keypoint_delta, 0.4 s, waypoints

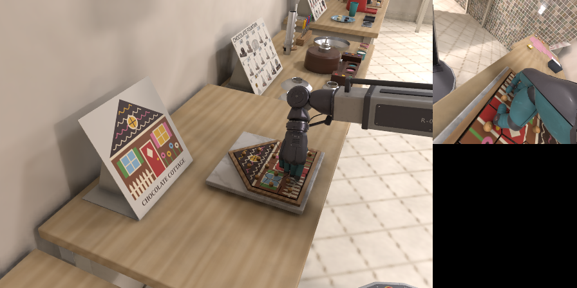R 263 690 875, 7 100 -1, -26 1 -97, 11, tips 17 26 104, 17 70 106, 7 34 77, -8 28 70, -17 30 62. Base. Camera 721, 2 55 83, 100 -4 0

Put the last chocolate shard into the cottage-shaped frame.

R505460499489502497491501505t500501499i500499499m500502507r499503507l499502505 B500500500
